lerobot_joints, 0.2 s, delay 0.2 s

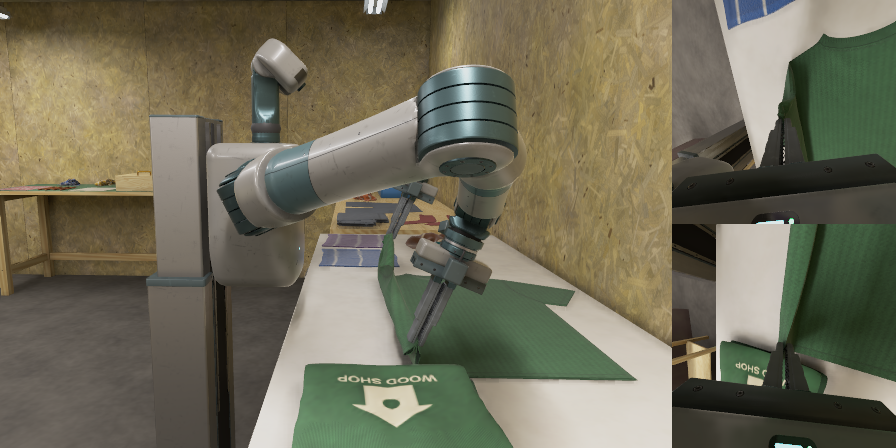R joints 116 48 -124 131 -64 75 -20, 359 -245 869, -39 0 -92, 92 0 -39, 6. L joints 113 56 -102 129 125 -94 -18, 360 266 964, -39 0 -92, 92 0 -39, 3. Torso joints 600. Base. Camera 226 -1074 1206, -2 99 -16, 100 2 0
{"right_j1.pos": 115.9, "right_j2.pos": 48.5, "right_j3.pos": -124.3, "right_j4.pos": 131.3, "right_j5.pos": -63.6, "right_j6.pos": 75.0, "right_j7.pos": -20.4, "right_grip.pos": 4, "left_j1.pos": 112.7, "left_j2.pos": 55.8, "left_j3.pos": -102.3, "left_j4.pos": 129.0, "left_j5.pos": 125.5, "left_j6.pos": -94.3, "left_j7.pos": -18.3, "left_grip.pos": 3, "t1.pos": 600.1, "forward.pos": 0.0, "left.pos": 0.0, "turn_left.pos": 0.0}

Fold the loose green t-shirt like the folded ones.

{"right_j1.pos": 114.1, "right_j2.pos": 46.8, "right_j3.pos": -123.7, "right_j4.pos": 125.6, "right_j5.pos": -60.3, "right_j6.pos": 77.4, "right_j7.pos": -24.7, "right_grip.pos": 6, "left_j1.pos": 109.9, "left_j2.pos": 52.6, "left_j3.pos": -102.7, "left_j4.pos": 120.0, "left_j5.pos": 125.8, "left_j6.pos": -97.2, "left_j7.pos": -23.5, "left_grip.pos": 1, "t1.pos": 600.1, "forward.pos": 0.0, "left.pos": 0.0, "turn_left.pos": 0.0}
